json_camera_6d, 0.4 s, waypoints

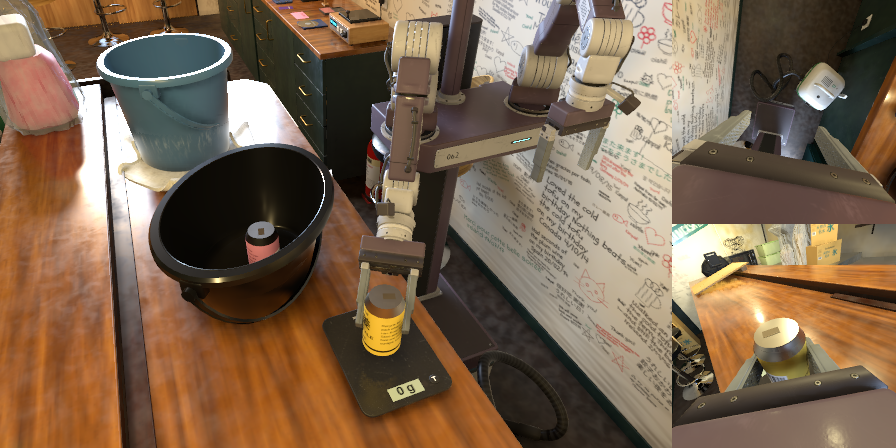R 78 163 822, -17 89 -42, -98 -12 15, 65. L 459 -113 1006, 0 77 63, -93 23 -28, 110. Camera 1734, 0 -77 -63
{"right": {"position": [0.078, 0.163, 0.822], "rotation": [-0.080, -0.442, -0.893, -0.982, -0.119, 0.147], "gripper": 0.065}, "left": {"position": [0.459, -0.113, 1.006], "rotation": [0.368, 0.590, -0.719, -0.930, 0.235, -0.284], "gripper": 0.110}}

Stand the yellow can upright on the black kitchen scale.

{"right": {"position": [0.078, 0.180, 0.836], "rotation": [-0.077, -0.441, -0.894, -0.984, -0.114, 0.140], "gripper": 0.055}, "left": {"position": [0.460, -0.114, 1.007], "rotation": [0.368, 0.589, -0.720, -0.930, 0.233, -0.285], "gripper": 0.110}}
